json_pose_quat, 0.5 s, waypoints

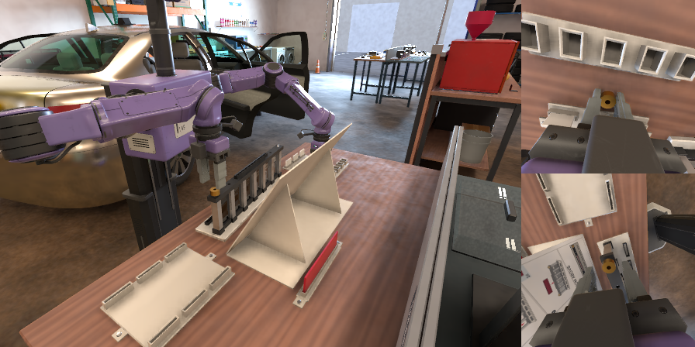R 356 -260 186, 0 0 -100, -96 26 0, 48. L 547 293 13, 1 0 -100, -23 -97 0, 26. Base. Camera 711 -830 537, -32 83 -45, 93 36 -1
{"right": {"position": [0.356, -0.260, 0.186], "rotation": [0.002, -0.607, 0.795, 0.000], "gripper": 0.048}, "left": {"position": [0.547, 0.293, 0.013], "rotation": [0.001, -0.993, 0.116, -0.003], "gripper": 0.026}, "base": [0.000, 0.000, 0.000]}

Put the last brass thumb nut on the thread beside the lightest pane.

{"right": {"position": [0.355, -0.260, 0.186], "rotation": [0.002, -0.606, 0.796, -0.001]}, "left": {"position": [0.547, 0.294, 0.045], "gripper": 0.000}}
